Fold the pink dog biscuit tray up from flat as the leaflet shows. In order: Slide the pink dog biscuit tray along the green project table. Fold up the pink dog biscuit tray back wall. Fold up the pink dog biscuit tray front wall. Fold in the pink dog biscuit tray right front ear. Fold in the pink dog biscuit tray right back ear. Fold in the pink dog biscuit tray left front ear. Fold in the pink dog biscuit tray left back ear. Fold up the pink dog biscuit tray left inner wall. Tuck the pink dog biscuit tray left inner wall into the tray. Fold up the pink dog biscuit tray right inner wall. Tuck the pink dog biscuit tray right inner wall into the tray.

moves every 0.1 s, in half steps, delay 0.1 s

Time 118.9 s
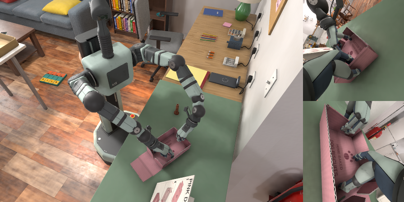C550 R515757373503600499597497477081t513492602i520589604m505590605r492534555e440662386 L542754396502600497576500565004t512471604i520455604m505454604r491464545e535675466

hold
Rm501492502 L507534508
hold
hold
hold
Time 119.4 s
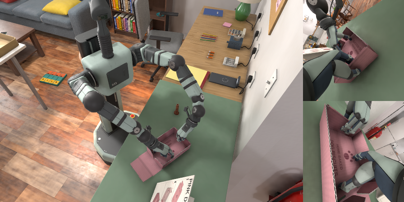C550 R515757373503600499597497477081t513492602i520589604m505590605r492534555e440662386 L542754396503600497576500564004t512471604i520455604m505454604r491464545e535675466

L505518506t501496499r500500502
L505504506t500499500i500501500r500500501
L504498505t500501500i500499500
L503494503m500499500
L503492503t500502500i500499500m500499500r500500499
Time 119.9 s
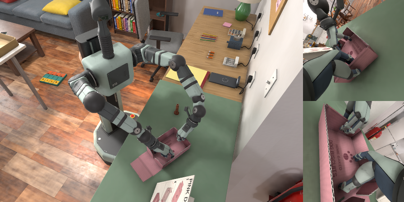C550 R516757373503600499597497477081t512492602i520589604m506587605r492534555e439662386 L543753397501600500576500565006t512471604i520453605m505452604r491464546e535674467

Rm500495502 L501490502i500499500m500499500r500500499
Rm500496502 L500484503t500504500i500497499m500496499
R491516505t500502501 L500476503t500507500i500490500m500491500r500502503
R491490505m500497502 L497466500500496500500t500510500i500486500m500488500r501503505
R493458504 L495458497501492502500t500512500i500486501m500487501r501503506
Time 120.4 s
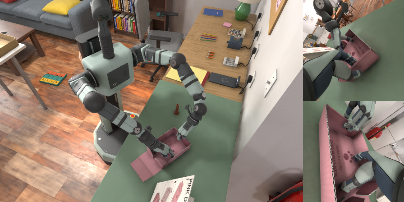C550 R515757373502600499597498477081t512493603i520589604m506587607r492534555e439660387 L543748397500600500575500566022t512478604i520444605m505443604r491466548e535670468

R496424501t500497500m500498500 L488464495500482500500t501512500i500488500m500488501r500501505
R490410498499500498500t500506502i500494502m500502499 L482472494500472500500t501512500i500489500m500488501r500500504e491462511
R474430485498498489500t501510501i500490501m500499498 L479482494500468500500t500512500i500488500m500489500r500499504
R461454467496498477500t501514501i500488501m500496499 L479488491500466500500t500512500i500488500m500489500
R450478454495496470500t500512500i500488500m500492499 L480496486500466500500t500512500i500489500m500489500
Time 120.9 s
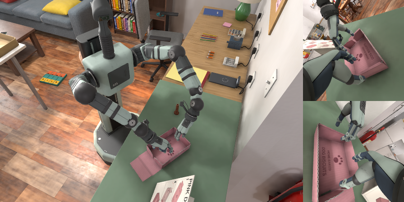C550 R511739370509600498597490478067t513502605i519579605m506584606r492534555e427650387 L539741395500600500556500583058t512496604i520425605m506425605r492466555e531659471

R443488449494494468500t500504500i500489500m500490500 L480500486500466500500t500512499i500489500m500488500
R440490449493494467500t500504500i500495500m500489500 L481502487500464500500t500511499i500490499m500488500
R443490452493494464500t500504500i500495500m500490500e405548460 L481502490499464498500
R444494453494494466500t500509500m500498500e412558465 L481502490499466498500i500497499
R445500455497490469500t499500500i500499500m500499500 L482502489500466500500
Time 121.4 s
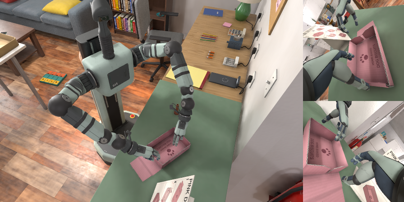C550 R497736356540592494590460485046t513511605i519568605m506570606r492534555e402659377 L534741390500600500527500596081t513511603i520412604m506410605r492466555e526653470

R449510462498482473500t499500500i500499500m500498500 L482504489500464500500
R454520471499476474500t500498500 L482508489500466500500
R457526474499472477500 L488526492500474500500
R458530476500472479500 L492546497500482500500
R465542480498478483500 L494564500500490500500
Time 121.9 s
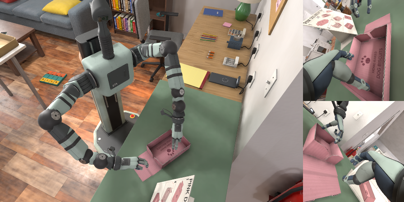C550 R485741347560580504580440503044t512511605i519568605m506568606r492534555e391677372 L530747387500600500500500600081t513511603i520411604m506410605r492466555e521653466

R473554487498486489500 L498568501
R485550495500492494500 L501558502
R496540501 L500540503
R501524504 L500524503
R500516503 L499526508
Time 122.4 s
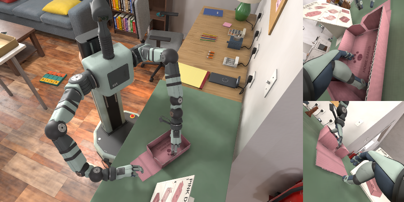C550 R481752345564577508576436509044t512511605i519568605m506568606r492534555e394689370 L530758387501600498499502600081t512511603i520411604m506410604r492466555e523660462

R503508500
hold
R503502500
Lt501498501m499499502
L499524508507500502500
Rt500499500
R503502503 L501526507
R503504516500506500500 L501530507t501498501
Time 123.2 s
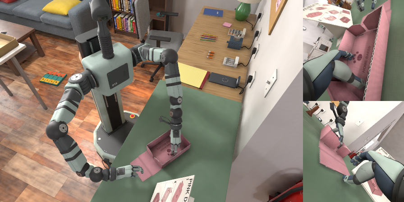C550 R481753345564577507576436509043t512512604i519568605m506568606r492534555e394690370 L530758386501600497499503600081t512512603i520411604m506411605r492466555e523661461

R505504527500508500500t500498500 L499534508t501497501m499498502
R514504525500506500500 L501536510
R520504517t501497500 Lm499497502
R515500508 Lt502496501
R511500504t503498500 Lm499496501
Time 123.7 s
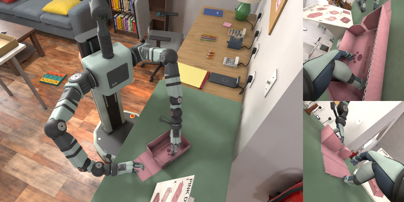C550 R482753350564577504576436506045t509510604i519568605m506568606r492534555e394687370 L530758386502600496499504600081t512512603i520411604m505412605r492466555e523661461

Rt505500501 Lt502495502
L499536508t502494502
Rt506502501 Lm499495501
Rt507503500 Lt502494502
Rt507504500
R510504505t508504500 Lt502493502m499495501
R511502506t508505500 Lm499494501
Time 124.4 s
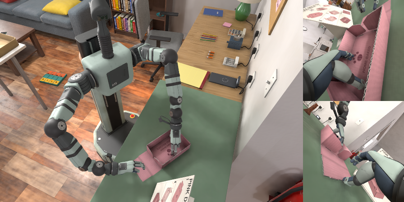C550 R483753350564577504577436506048t510508604i519568605m506568606r492534555e394687370 L530758386501600496499504600081t512512603i520411604m505412605r492466555e523661461

R512496505t509506500 Lt503493502
R512488505 Lt503492502
R515478508t510508500
R516472513t511510500 Lm499493501
R522468516t511513500 Lt503491502
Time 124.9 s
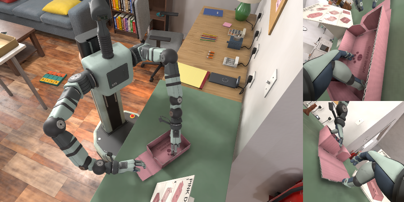C550 R484748351564577504577436506051t509504604i519568605m506568606r492534555e394683370 L530758386502600496499504600081t512511603i520411604m505411606r492466555e523661461

R527468519t512514500 Lt503492502
R535472522t513516500 Lt503494501
R537482524t514517500 Lt503496500
R528498518t514518500 Lm499494499
Rt511510499
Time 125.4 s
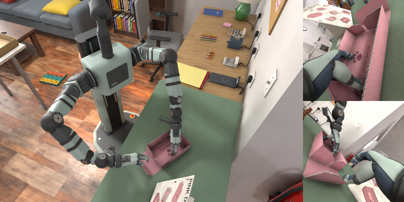C550 R490742356563577505577436506034t521521604i519568605m506568606r492534555e395678371 L530758387501600497499503600081t513510602i520411604m506410606r492466555e523661461

Rt501498500 Lt505496501
R502500496t493491501 Lt503495501
Rt491490501 Lm497495500
Rt493492501
R505502496t496496500
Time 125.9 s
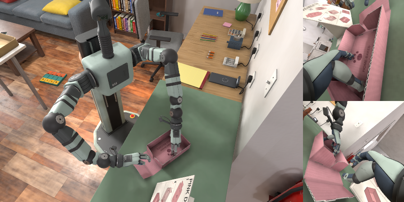C550 R490742355564577505576436506042t514513605i519568605m506568606r492534555e395679371 L530758387501600497499503600081t513511602i520411604m506410605r492466555e523661461

R505502493
Lm498495501
hold
Lm498496501
hold
hold
hold
Lm497496501
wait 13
Lm498497501
hold
hold
hold
hold
hold
Lm498497501
Lm498497502
hold
hold
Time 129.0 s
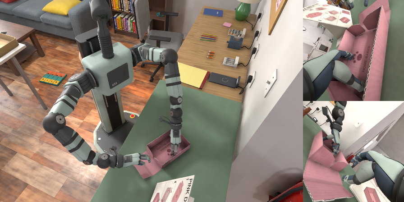C550 R490742355564576505576436506044t513511605i519568605m506568606r492534555e395679371 L530758387501600497499503600081t513511602i520411604m505410605r492466555e523661461

hold
hold
hold
hold
Lm498497500
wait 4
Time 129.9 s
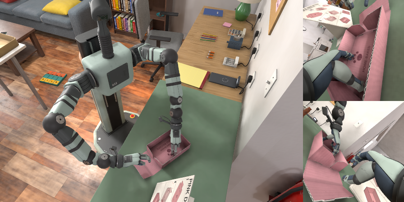C550 R490742355564576505576436506044t513511605i519568605m506568606r492534555e395679371 L530758387501600497499503600081t513511602i520411604m506410605r492466555e523661461

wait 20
Lm499498501
hold
hold
L500536506
hold
hold
Lm498498502
hold
hold
hold
hold
hold
R486496483
R470494468
R462514462500498500500 Lm497498501
R465544469 Lt502495501
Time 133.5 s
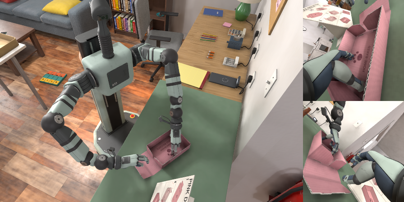C550 R485741351564576505576435506044t513511605i519568605m506568606r492534555e392680371 L530758387501600497499503600081t513511602i520411604m506410606r492466555e523661461

R479560481
R496560493
R517538507
R528516518e510508499
R533498519 Lt503494501
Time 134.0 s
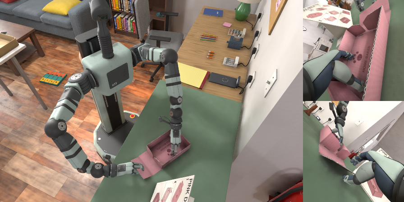C550 R483752349564576505576436507044t513511605i519568605m506568606r492534555e395688370 L530758387501600497499503600081t513511602i520411604m505410605r492466555e523661461

R526490515 Lm498497500
R519478510501500504500
R517466507499500508500
R523456512499500511500 Lm498498501
R533450517499500514500
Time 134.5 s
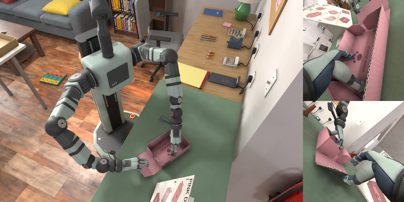C550 R489745354561579505579439507045t512511605i519568605m506568606r492534555e396680370 L530758387501600497499503600081t513511602i520411604m505410604r492466555e523661461

R542448524499500514500 Lt504495501
R549450529499502514500
R556460534500500516500 Lm498498502
R562468539500500516500
R564482540499500514500t501501500
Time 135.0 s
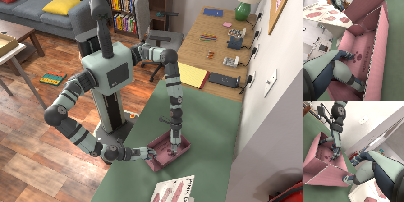C550 R500734361551586504586449507045t512510605i519568605m506568606r492534555e405664374 L530758387501600497499503600081t513511602i520411604m505410605r492466555e523661461

R564494540499500514500
R556504534499500511500t501502500
R545508527500500506500 Lt504494501
R526508515500500503500
hold
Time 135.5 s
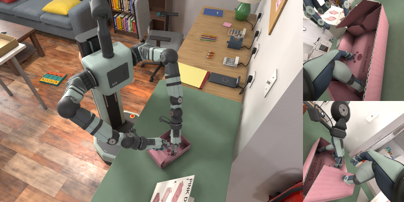C550 R513733371542591504590458508044t512511605i519568605m506568606r492534555e417660377 L530758387501600497499503600081t513511602i520411604m505410605r492466555e523661461

Rt501501499
R500504497
hold
hold
hold
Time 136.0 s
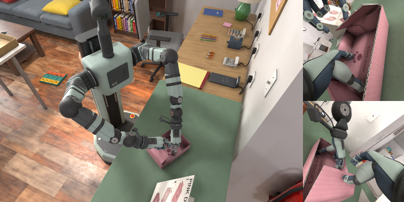C550 R514733371542591503590458508043t513512604i519568605m506568606r492534555e417660377 L530758387501600497499503600081t513511602i520411604m505410605r492466555e523661461

Rt500499501
hold
Lm498499501
hold
hold
Rt500499500
Lm497499502
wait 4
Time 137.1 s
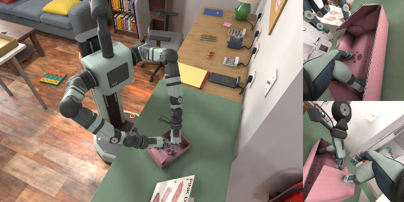C550 R514733371542591503590458508044t513511605i519568605m506568606r492534555e417660377 L530758387501600497499503600081t513511602i520411604m505410605r492466555e523661461

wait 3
Lm497500501
hold
hold
R480486480501500502500 Lt503493502
R456468461500502503500
R440458452500504506500
R431464451500506506500
R423484453501506504500e427492505 Lm498499502
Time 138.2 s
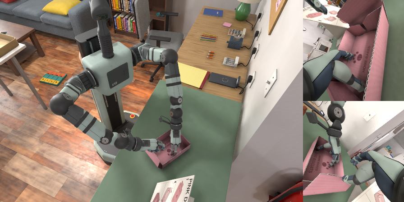C550 R501725362540592502592460505045t513511605i519568605m506568606r492534555e405655379 L530758386501600497499503600081t513512602i520411604m505411605r492466555e523661461

R415508457501508504500e425506502
R412520457500508503500 Lm498499502
R414526458500510500500
R432542467500512494500
R454560477499514490500
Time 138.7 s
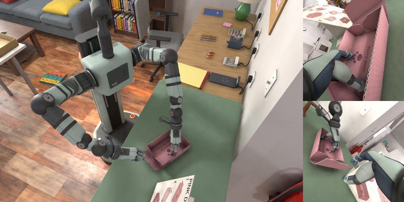C550 R479730352540591498591460497045t513511605i519568605m506568606r492534555e387659379 L530758387501600497499503600081t513511602i520411604m505410605r492466555e523661461

R475578490498516483500 Lt504493501
R494582500499516477500 Lt504494501
R514556507500502479500
R530522514498484483500
R540498516499472490500
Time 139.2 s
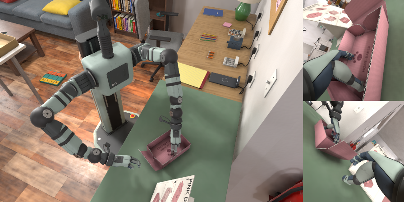C550 R480745353556583498583444497045t513511605i519568605m506568606r492534555e385674373 L530758387501600497499503600081t513511602i520411604m505410605r492466555e523661461

R541484514500466494500
R539478514502464499500
R537478513501464502500
R536480511500464503500 Lm498499501
R537486513498464504500 Lt504495501
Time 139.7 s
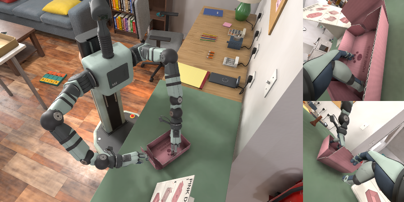C550 R488739357555582514580443521045t513511605i519567605m506568606r492534555e397675371 L530758387501600497499503600081t513511602i520411604m505410605r492466555e523661461

R540490513498466507500
R543492516497466508500
R545498519495468510500
R548504522493472514500
R551516525490482519500i501501500
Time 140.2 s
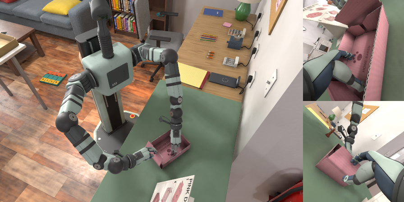C550 R499737363541587526574451547044t513511605i519567605m506568606r492534555e413678371 L530758387501600497499503600081t513511602i520411604m505410605r492466555e523661461

R548526528486492523500
R538534523483498526500
R526538515481498527500t500502500i500498500m500498500
R512540505481500530500t500505500i500495500m500495500
R502536496481502530500t500509500i500491500m500492500 Lm498499502
